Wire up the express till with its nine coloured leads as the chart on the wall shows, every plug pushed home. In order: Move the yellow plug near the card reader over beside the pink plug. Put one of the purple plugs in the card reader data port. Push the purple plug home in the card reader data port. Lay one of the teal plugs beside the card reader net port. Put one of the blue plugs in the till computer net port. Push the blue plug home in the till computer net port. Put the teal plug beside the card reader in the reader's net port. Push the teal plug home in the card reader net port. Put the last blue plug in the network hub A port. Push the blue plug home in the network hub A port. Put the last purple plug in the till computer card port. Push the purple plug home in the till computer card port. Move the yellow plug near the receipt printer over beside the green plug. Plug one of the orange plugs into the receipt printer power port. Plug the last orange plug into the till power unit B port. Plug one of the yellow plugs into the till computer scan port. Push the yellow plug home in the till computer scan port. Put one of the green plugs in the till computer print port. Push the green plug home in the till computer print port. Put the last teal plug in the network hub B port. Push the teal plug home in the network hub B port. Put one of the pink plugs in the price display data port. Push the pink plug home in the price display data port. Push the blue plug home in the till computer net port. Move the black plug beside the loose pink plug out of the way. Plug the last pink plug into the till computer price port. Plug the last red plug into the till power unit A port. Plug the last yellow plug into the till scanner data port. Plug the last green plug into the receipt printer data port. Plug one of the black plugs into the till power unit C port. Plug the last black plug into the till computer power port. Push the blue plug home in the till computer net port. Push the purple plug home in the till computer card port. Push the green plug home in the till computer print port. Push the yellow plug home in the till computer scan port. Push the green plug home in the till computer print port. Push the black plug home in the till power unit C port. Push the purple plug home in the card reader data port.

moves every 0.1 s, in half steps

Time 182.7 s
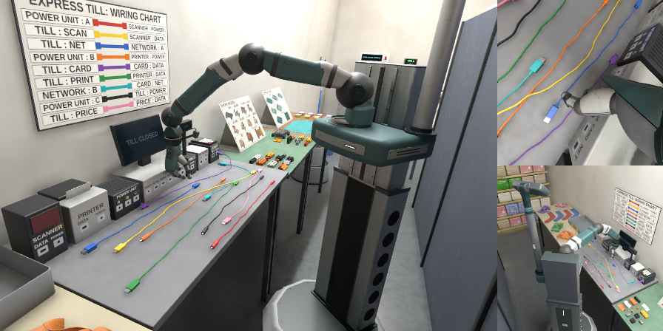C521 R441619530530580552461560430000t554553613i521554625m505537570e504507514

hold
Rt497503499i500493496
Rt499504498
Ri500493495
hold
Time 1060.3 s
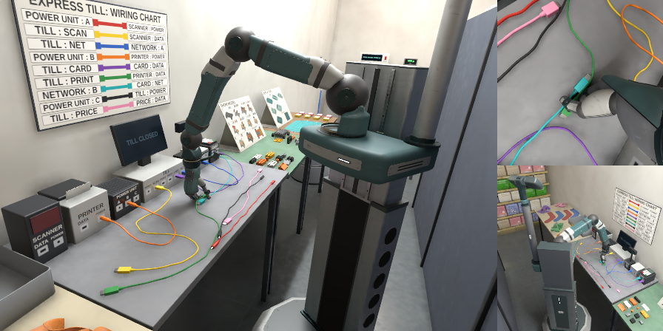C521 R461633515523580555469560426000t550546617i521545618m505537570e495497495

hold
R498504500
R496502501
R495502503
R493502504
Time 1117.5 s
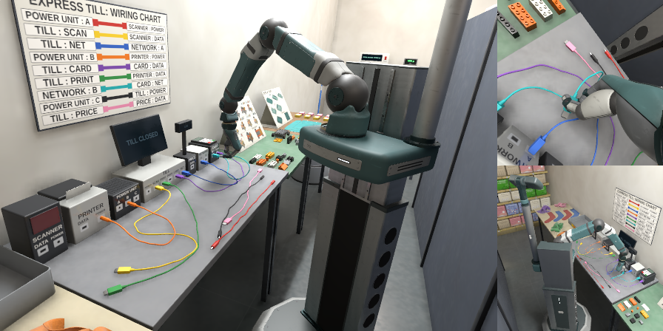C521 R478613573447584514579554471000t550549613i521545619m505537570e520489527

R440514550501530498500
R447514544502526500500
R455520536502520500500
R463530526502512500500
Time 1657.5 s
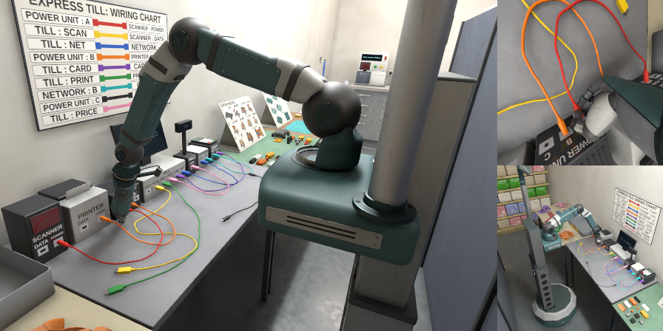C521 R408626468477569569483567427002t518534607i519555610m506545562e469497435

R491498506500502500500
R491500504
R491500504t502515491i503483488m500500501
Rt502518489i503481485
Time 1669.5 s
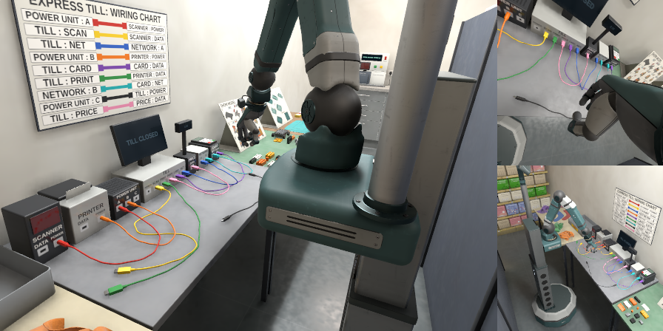C521 R506577498524595480447530579009t518530607i518564608m507544574e531448437

B499500512
B498500519
B498500525
B497500531
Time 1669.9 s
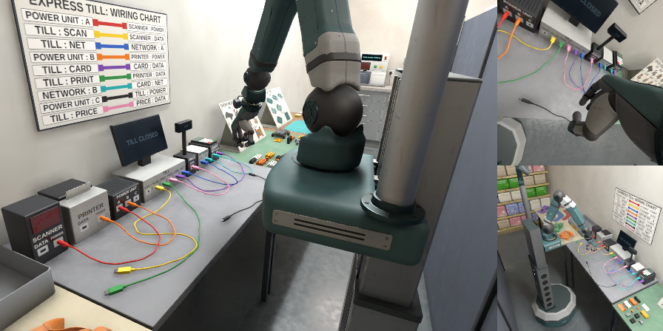C521 R501577494525595481443530576009t518530607i518564608m507544574e530448436

R498500500 B497500537
B496500542
B496500547
B495500552
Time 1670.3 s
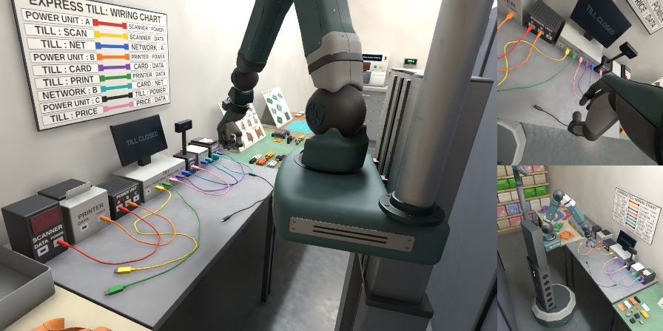C521 R492577487527595484434530569009t518530607i518564608m507544574e527448431

R500500498 B495500557
B495500562
B494500567
B494500570
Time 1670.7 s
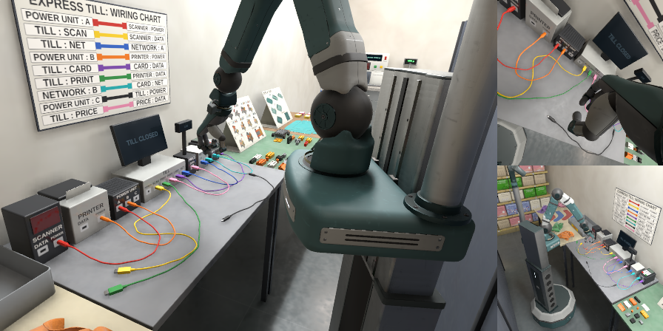C521 R477577470530595490421531554009t518530607i518564608m507544574e524448425

B494500574
B493499577
B493499579
B493499581
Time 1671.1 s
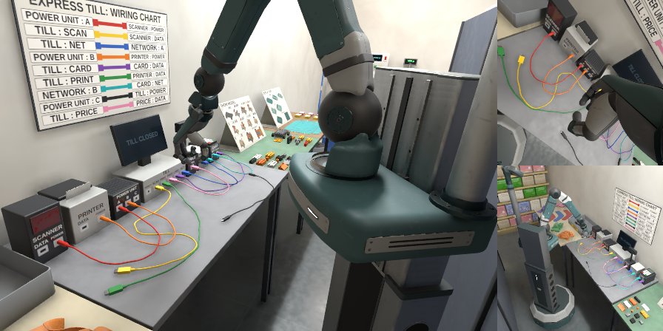C521 R466577449531595497411530534009t518530607i518564608m507544574e522448415

B493499584
B492499585
B492499585
B492499586
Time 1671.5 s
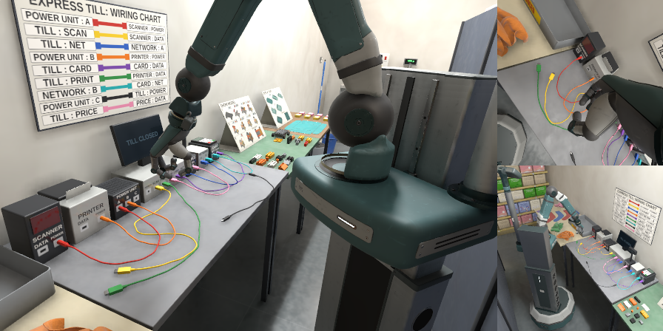C521 R460577423531595505405530511009t518530607i518564608m507544574e522448405

B493499587
R500500498 B493499586
B493499584
B492499583
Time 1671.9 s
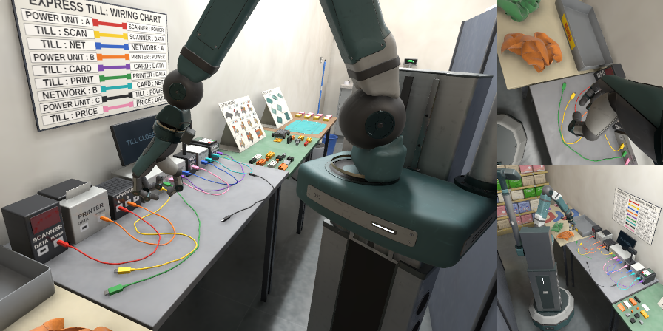C521 R460577396529595513406530486009t518530607i518564608m507544574e525448395

B493499581
B493499579
B494499576
B494499573
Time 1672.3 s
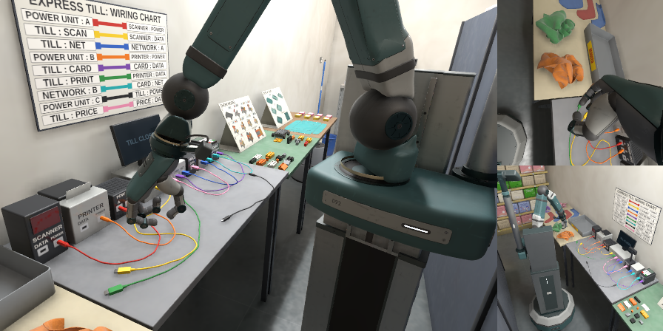C521 R465577376525595519411530467009t518530607i518564608m507544574e530448387

B494499570
B494499566
B495499561
R498500500 B495500556
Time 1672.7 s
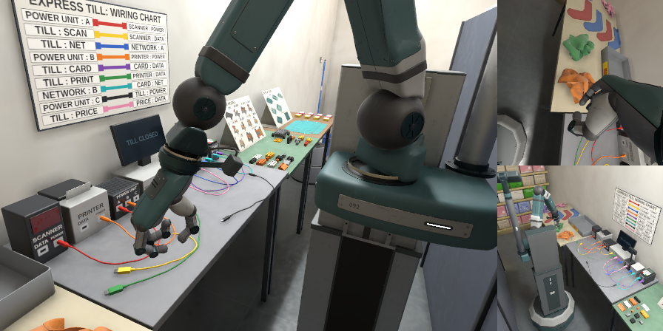C521 R476577355521595524420530448009t518530607i518564608m507544574e536448381

B496500552
B496500547
B496500542
B497500536
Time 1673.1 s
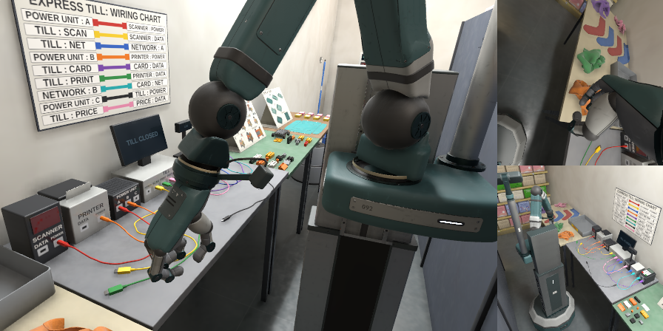C521 R484577344517595527428530438009t518530607i518564608m507544574e540448377

B498500530
R500500500 B498500524
B498500518
R499500502 B499500512
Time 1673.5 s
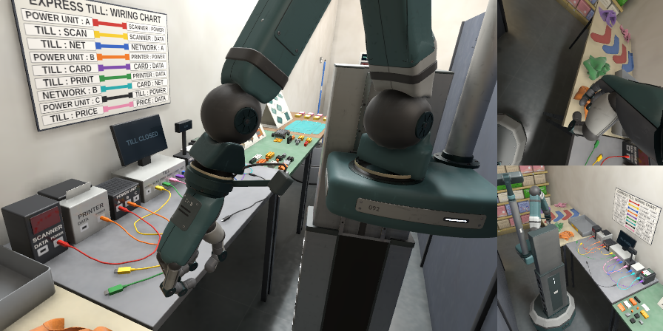C521 R488577339516595528432530433009t518530607i518564608m507544574e543448376

hold
B503500501
B509500498
B516500497
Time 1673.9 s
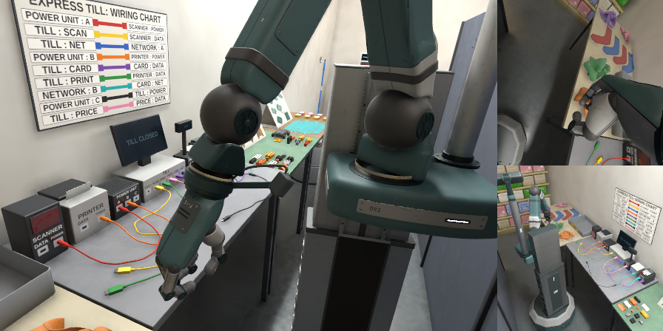C521 R488577337515595527432530433009t518530607i518564608m507544574e543448374

B523500497
B529500497
B536500496
B542500494
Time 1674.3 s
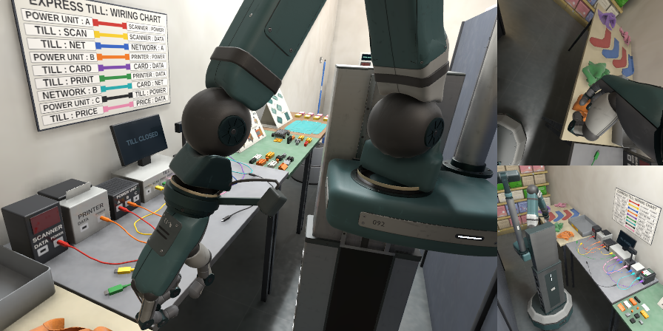C521 R484577325516595527431530434009t518530607i518564608m507544574e540448363

B548499493
R500500498 B553499491
B557499492
B562499492
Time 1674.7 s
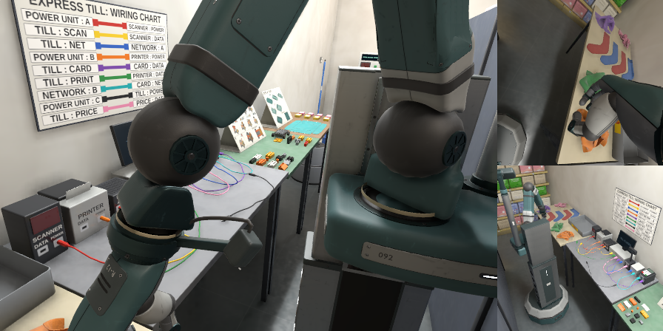C521 R477577305516595527429530436009t518530607i518564608m507544574e534448342

B565499491
B569499490
B570499489
B572499489
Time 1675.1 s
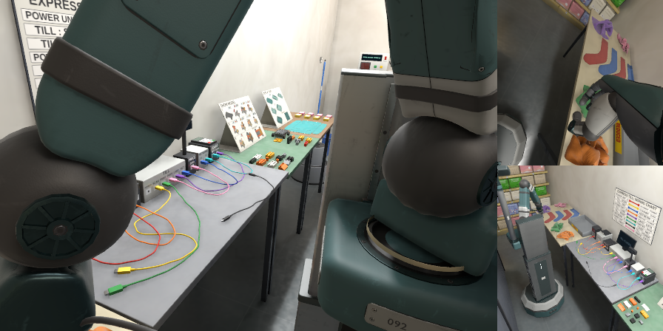C521 R467577279517595526427530438009t518530607i518564608m507544574e525448315

B573499489
B574499489
B573499489
B572499489
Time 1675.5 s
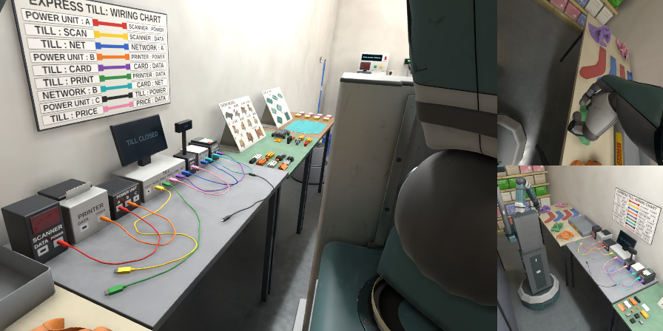C521 R456577252518595526425530441009t518530607i518564608m507544574e515448286

B569499489
B566500490
B563500491
B560500490
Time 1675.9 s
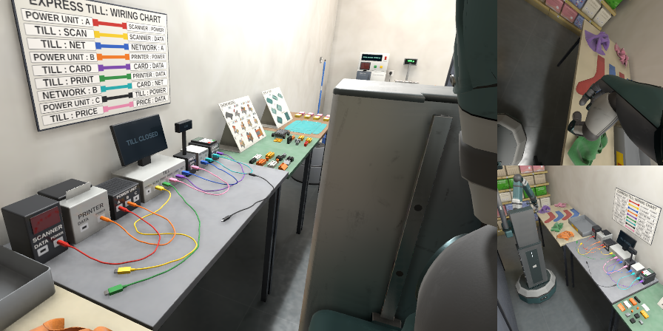C521 R445577228519595525423531443009t518530607i518564608m507544574e505448259

B556499490
B551500491
B545500493
B539500494
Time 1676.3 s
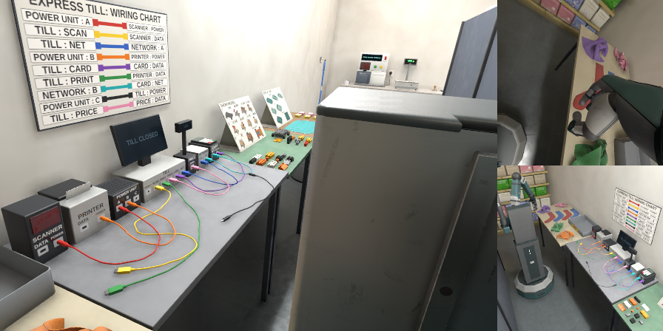C521 R436577210520595525422531445009t518530607i518564608m507544574e497448239

B533500494
B526500496
B519500497
B512500497
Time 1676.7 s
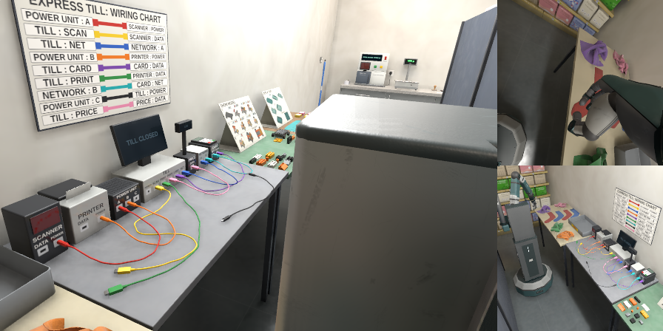C521 R431577202520595525422531446009t518530607i518564608m507544574e492448229

hold
hold
hold
hold
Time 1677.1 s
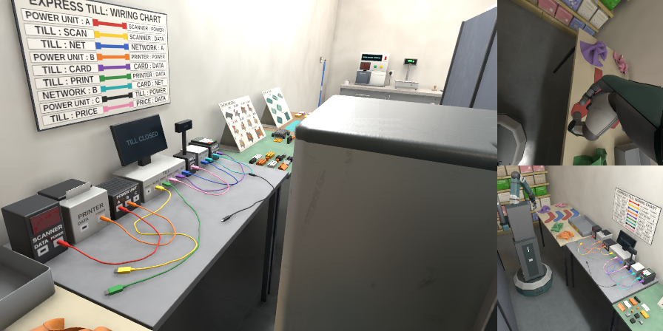C521 R431577202520595524422530446009t518530607i518564608m507544574e491448228

hold
hold
hold
hold
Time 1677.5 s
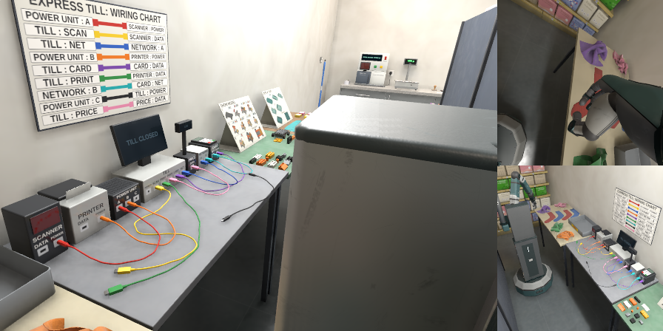C521 R431577202520595524421530446009t518530607i518564608m507544574e491448228

B502500496
B504500490
B507500483
B509500478
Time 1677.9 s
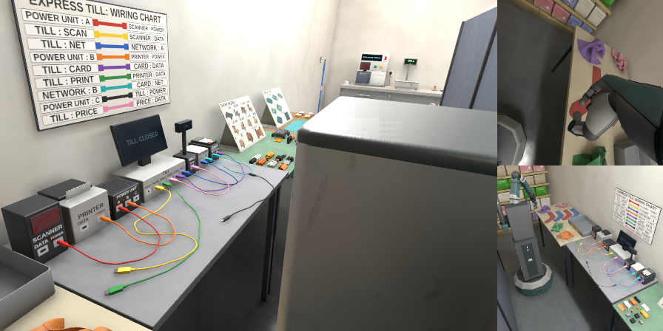C521 R429577203521595524420530449009t518530607i518564608m507544574e490448227

B512500472
B514500467
R498500500 B516499461
B518499456
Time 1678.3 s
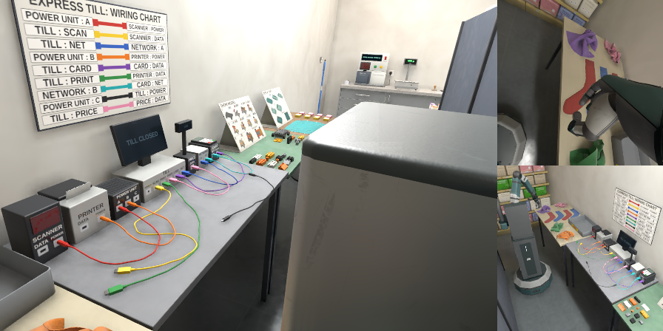C521 R421577209523595521415530458009t518530607i518564608m507544574e485448226

B520499452
B522499448
R500500500 B524499443
B525498438
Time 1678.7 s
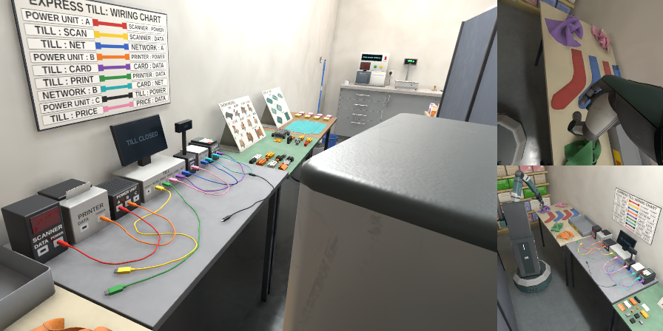C521 R411577218526595517409530472009t518530607i518564608m507544574e477448225

B527498434
B529498431
B530498429
B531498425
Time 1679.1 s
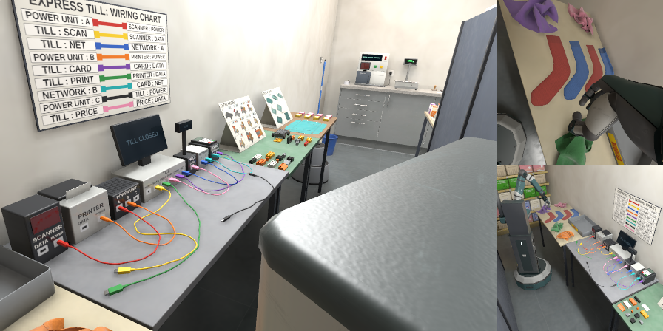C521 R401577231529595512405530490009t518530607i518564608m507544574e466448225

R500500502 B532497422
B533497419
B534497418
B534497418
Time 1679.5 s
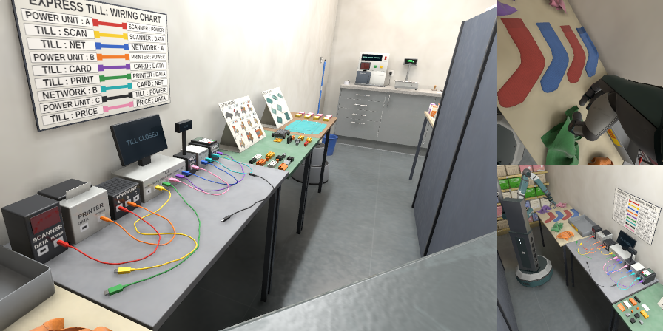C521 R391577252531595504406531516009t518530607i518564608m507544574e454448229

R500500502 B535497416
B536497415
B536497415
B535497413
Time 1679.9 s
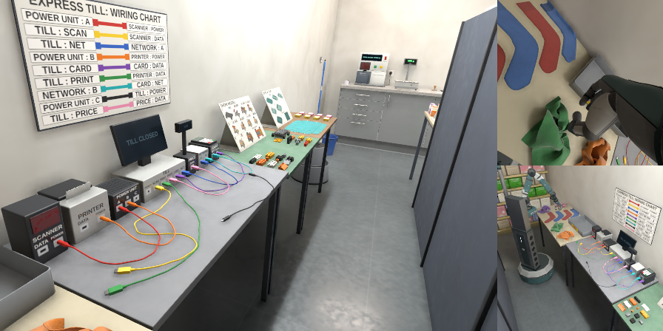C521 R388577271532595497412531537009t518530607i518564608m507544574e442448235

R500500502 B535496414
B534496416
B534497418
B534497421
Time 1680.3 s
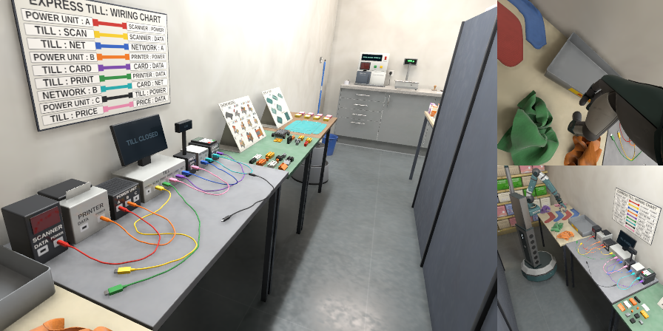C521 R390577296529595488426531560009t518530607i518564608m507544574e433448245

B533497421
B532497423
B531497426
B529497429
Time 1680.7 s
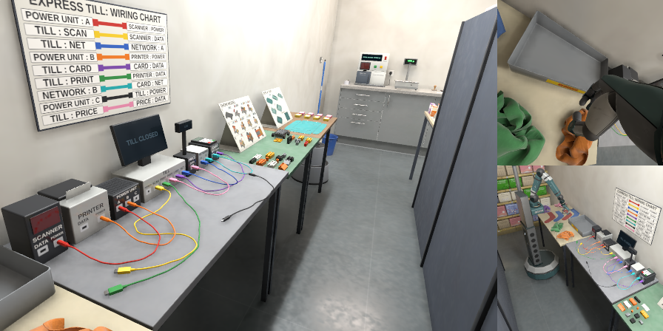C521 R397577315526595481442531576009t518530607i518564608m507544574e426448255

B528497433
B527497438
R500500500 B525498443
B522498448
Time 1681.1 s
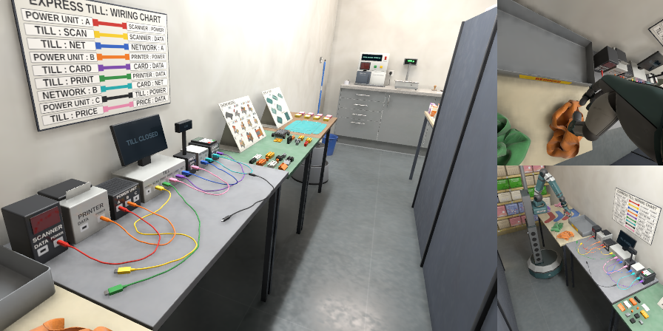C521 R405577330522595477458531585009t518530607i518564608m507544574e423448265

B521498452
B519498455
B517498461
B515498466
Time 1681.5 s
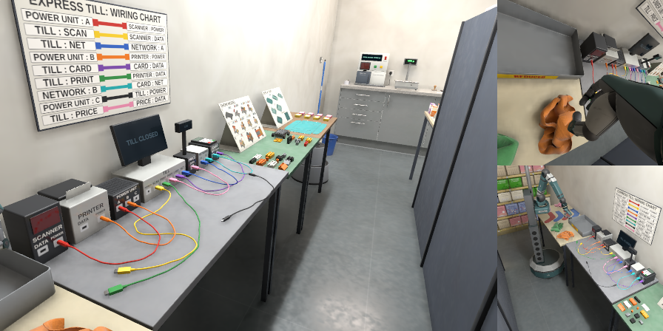C521 R414577338518595474470531590009t518530607i518564608m507544574e422448272

B513498471
R500500500 B510499476
B508499481
B506499485
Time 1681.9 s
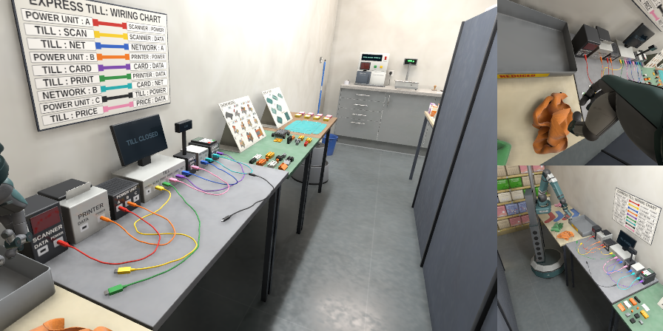C521 R417577342516595473476531592009t518530607i518564608m507544574e422448277

R500500498 B504499490
hold
hold
hold
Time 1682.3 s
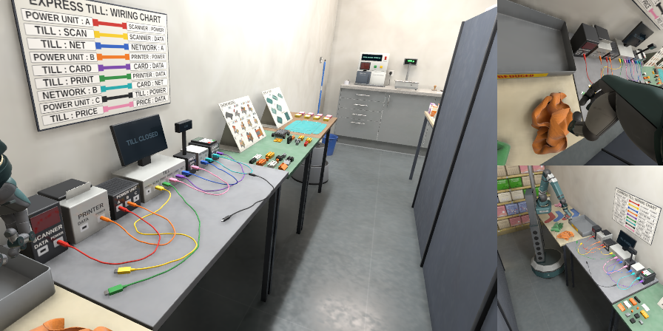C521 R418577343516595473477530593009t518530607i518564608m507544574e421448277

hold
hold
hold
hold
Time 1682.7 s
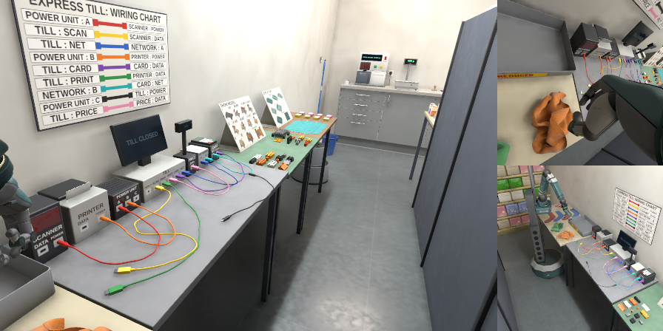C521 R418577343516595473478530593009t518530607i518564608m507544574e422448277

hold
hold
Rt500499501i500501502 B500500500
Rt500493509i498509511
Rt500478517i497525517
